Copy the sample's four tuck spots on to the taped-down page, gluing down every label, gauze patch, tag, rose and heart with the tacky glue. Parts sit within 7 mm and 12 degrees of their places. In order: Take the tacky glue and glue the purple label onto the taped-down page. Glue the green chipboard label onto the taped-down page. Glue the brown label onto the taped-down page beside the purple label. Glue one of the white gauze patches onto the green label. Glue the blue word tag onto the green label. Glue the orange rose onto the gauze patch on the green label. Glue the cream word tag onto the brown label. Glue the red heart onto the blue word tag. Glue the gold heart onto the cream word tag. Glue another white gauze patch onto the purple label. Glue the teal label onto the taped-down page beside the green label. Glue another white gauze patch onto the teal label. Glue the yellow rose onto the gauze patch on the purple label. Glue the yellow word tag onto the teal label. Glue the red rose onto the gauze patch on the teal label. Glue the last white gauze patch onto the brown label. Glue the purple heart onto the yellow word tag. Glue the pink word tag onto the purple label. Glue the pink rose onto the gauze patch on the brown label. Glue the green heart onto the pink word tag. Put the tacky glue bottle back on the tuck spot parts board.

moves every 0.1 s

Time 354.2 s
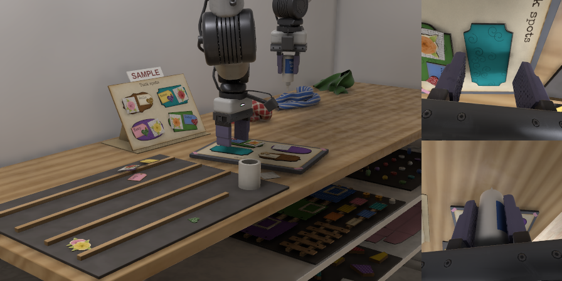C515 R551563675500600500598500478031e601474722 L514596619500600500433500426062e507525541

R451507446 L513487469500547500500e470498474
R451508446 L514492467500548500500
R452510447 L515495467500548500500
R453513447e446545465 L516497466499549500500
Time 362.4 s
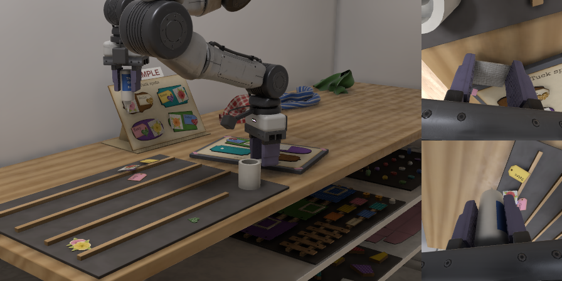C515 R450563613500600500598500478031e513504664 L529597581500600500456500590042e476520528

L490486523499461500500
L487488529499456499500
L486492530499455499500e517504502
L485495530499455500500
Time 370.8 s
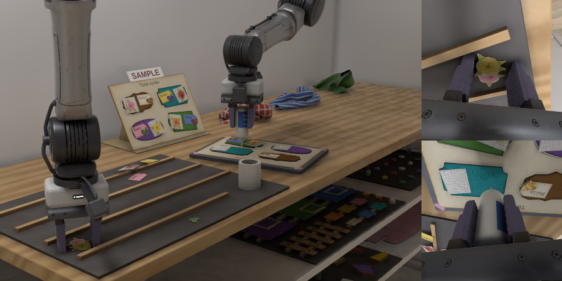C515 R519587618500600500598500478031e562517683 L445604485497600504405498468043e455477481

R500509500
R500510500
R500506500
R500498501 L499501500500500500497
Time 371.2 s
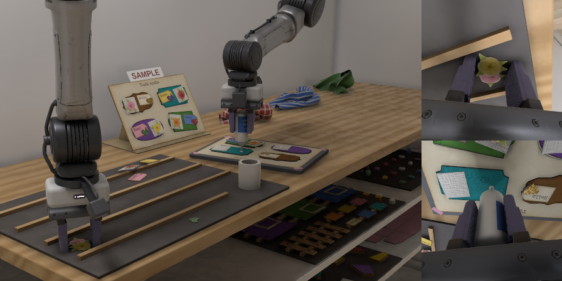C515 R518590618500600500598500478031e562517682 L446604486497600504405499468040e455477481

R500491500
R503486504 L498501500500500501497
R509484510
R521484522 L500501500500500500497
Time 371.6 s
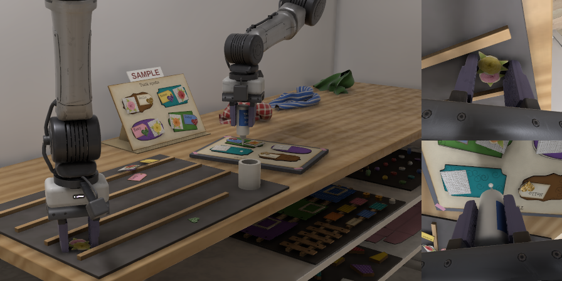C515 R520585620500600500598500478031e564516685 L445604486497600504405498468036e456477481

R535486535
R545490545e539474542 L500501500
R549493548
R548495548 L500499500
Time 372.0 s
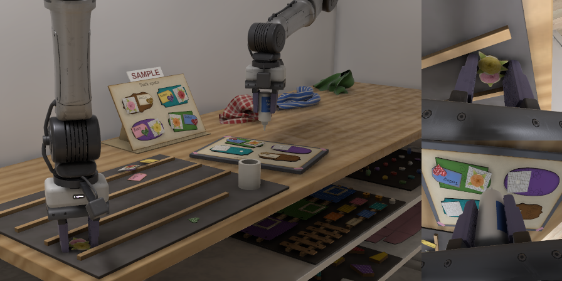C515 R536580636500600500598500478031e578507700 L445604486497600504405499468036e455477481

R548496548 L501494500
R548498548 L500490499
R548500547 L499488499
R548501547 L504491496499510500500
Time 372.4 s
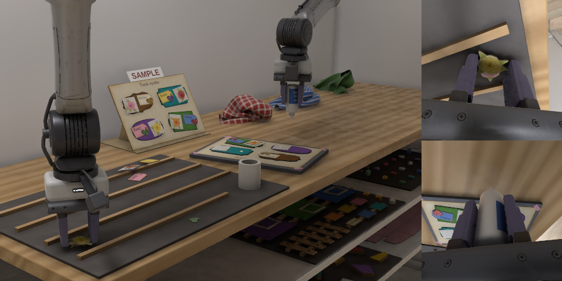C515 R556579656500600500598500478031e596491713 L445601486497600504405499468036e456474479

R546502546 L512495488498527500500
R539504539 L518500482497539499500
R528506528 L518504481497541498500
R515505515 L512506487498531499500
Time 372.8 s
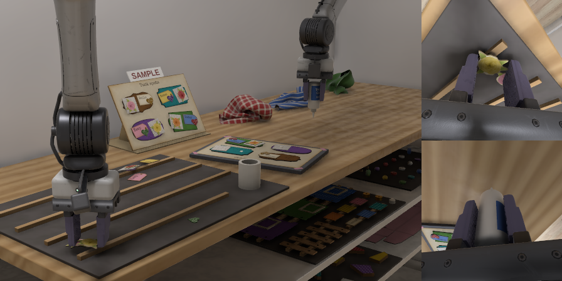C515 R572581671500600500598500478031e607477718 L452600480500600501401499514036e456472478

R506503506 L505507494499515500500
L502505498
L499502500500500500500
hold
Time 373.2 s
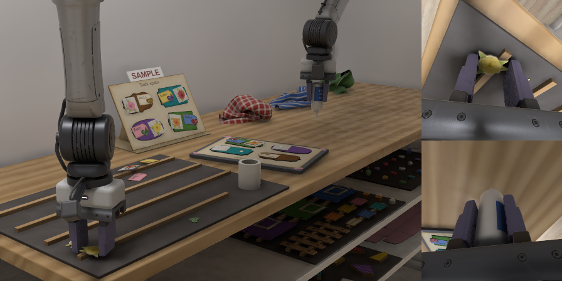C515 R573582673500600500598500478031e608476718 L453602478500600500404500527036e457474478

hold
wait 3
R499500500
Re496500502
hold
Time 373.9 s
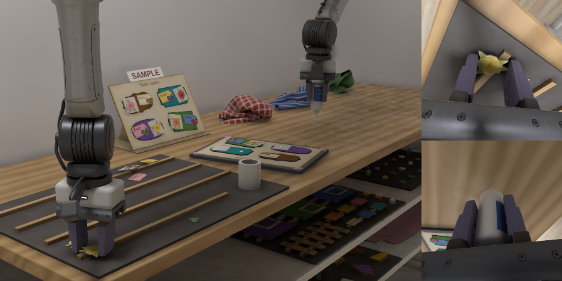C515 R573582673500600500598500478031e607476718 L453602478500600500404500527036e457474478

hold
hold
L501501500500500500496
L501502500500500500509
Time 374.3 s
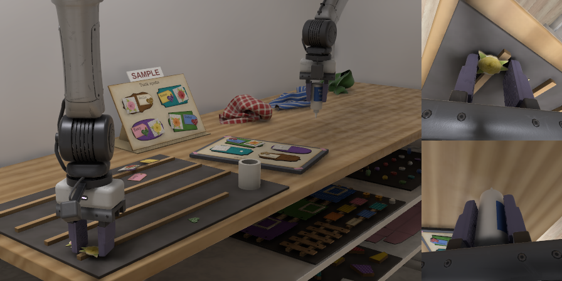C515 R573582673500600500598500478031e607476718 L453602478500600500404500527036e457474478

L500503500
hold
hold
L500499501
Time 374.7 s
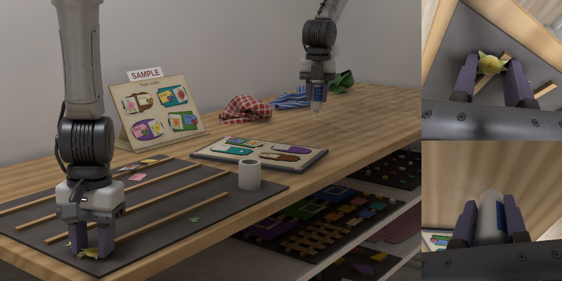C515 R573582673500600500598500478031e607476718 L453603478500600500404500527036e457475479

L501494500
L501489500
L500487499
L499488500
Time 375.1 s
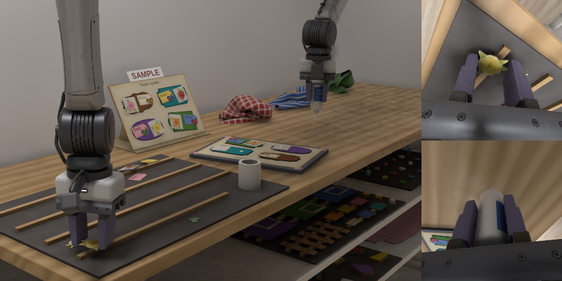C515 R573582673500600500598500478031e607476718 L453599478500600500404500527036e457472477

L500492501
hold
hold
hold
L505492508500499500507
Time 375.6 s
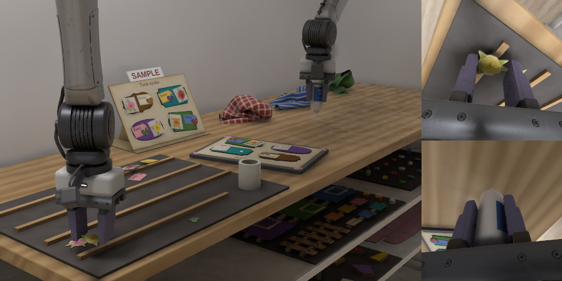C515 R573582673500600500598500478031e607476718 L453597478500600500404500527036e457470476

L512485519500498500500
L523481537500497499500
L531484553500496499500
L537487564500496500500
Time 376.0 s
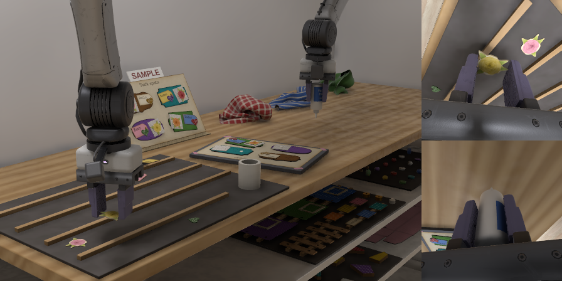C515 R573582673500600500598500478031e607476718 L461591492501600500403501523036e460465472

L539491566500495500500
L539493565500495500500e516524504
L538495565500495500500
L538496565500495500500
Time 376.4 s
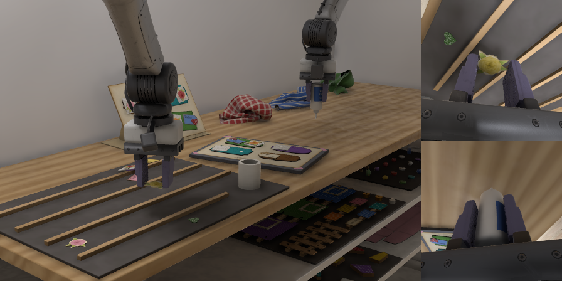C515 R573582673500600500598500478031e607476718 L477587518500600499401500516035e467474473

L540497565500495500500
L539498565500495500500
L539499565500495499500
L538500565499496499500
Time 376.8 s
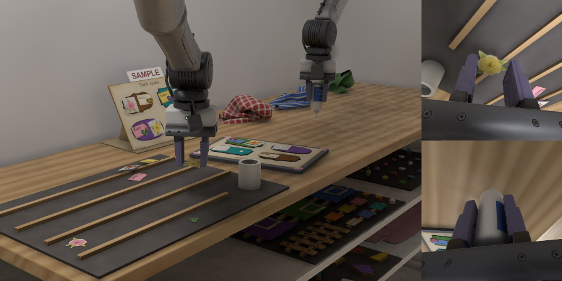C515 R573582673500600500598500478031e607476718 L493586545501600499400501509035e480492481

L538501565499496500500
L539502565500495500500
L539502565500495500500
L539503564500495500500
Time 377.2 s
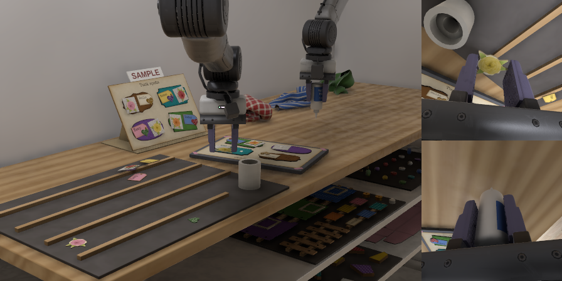C515 R573582673500600500598500478031e607476718 L508587571501600498400501502035e496509497

L538504565500495500500
L539505564500495500500
L538506564500495500500e532521561
L538508564500496500500
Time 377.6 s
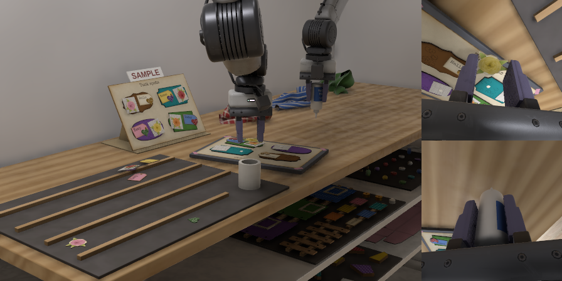C515 R573582673500600500598500478031e607476718 L524589597501600498400501495035e511520521

L537510564500496500500
L538514562500495499500
L534518557500495499500
L524519540500497500500
